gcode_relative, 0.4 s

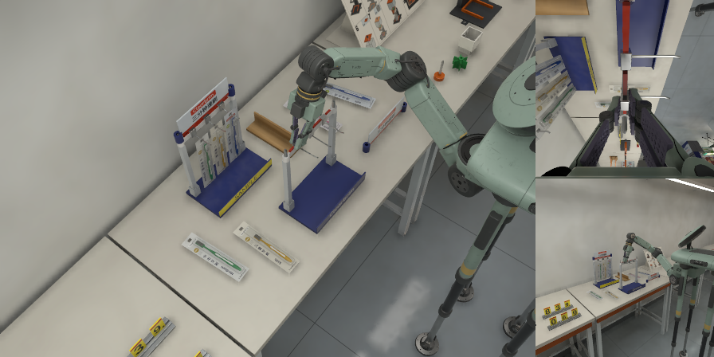R 642 305 309, 0 34 -94, -100 1 0, 12. Base. Camera 7 1087 1611, 39 -40 -83, -77 -63 -6

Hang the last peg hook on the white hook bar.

G91 G1 X-0.1 Y-0.6 Z-9.5 A0.0 B0.0 C0.0 S0.1
